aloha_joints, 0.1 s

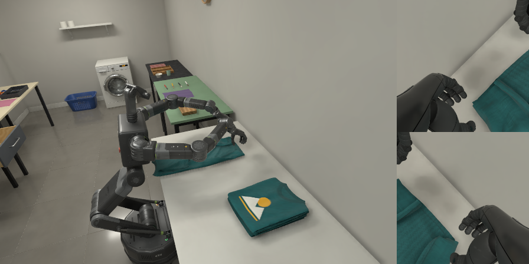R joints 89 20 -75 62 60 -65 31, 698 -103 907, 0 0 -100, 98 21 0, 43, tips 15 18 124, 21 76 125, 4 76 125, -13 77 121, -28 78 109. L joints 101 23 -98 63 77 -54 35, 698 122 909, 0 0 -100, -98 20 0, 44, tips 15 -18 124, 21 -76 125, 4 -76 125, -13 -77 122, -27 -79 109. Torso joints 223. Base. Camera 79 -1378 1817, 23 84 -50, 95 -30 -7
[1.762, 0.408, -1.709, 1.104, 1.336, -0.946, 0.606, 0.45, 0.015, -0.018, 0.124, 0.021, -0.076, 0.125, 0.004, -0.076, 0.125, -0.013, -0.077, 0.122, -0.027, -0.079, 0.109, 1.560, 0.351, -1.309, 1.077, 1.054, -1.142, 0.534, 0.45, 0.015, 0.018, 0.124, 0.021, 0.076, 0.125, 0.004, 0.076, 0.125, -0.013, 0.077, 0.121, -0.028, 0.078, 0.109, 0.223, 0.000, 0.000, 0.000]

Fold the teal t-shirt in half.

[1.756, 0.399, -1.709, 1.088, 1.337, -0.941, 0.599, 0.45, 0.015, -0.019, 0.124, 0.021, -0.075, 0.125, 0.004, -0.075, 0.125, -0.013, -0.076, 0.122, -0.027, -0.079, 0.109, 1.557, 0.345, -1.309, 1.062, 1.054, -1.134, 0.526, 0.45, 0.015, 0.018, 0.124, 0.021, 0.076, 0.125, 0.004, 0.075, 0.125, -0.013, 0.076, 0.121, -0.028, 0.078, 0.109, 0.223, 0.000, 0.000, 0.000]
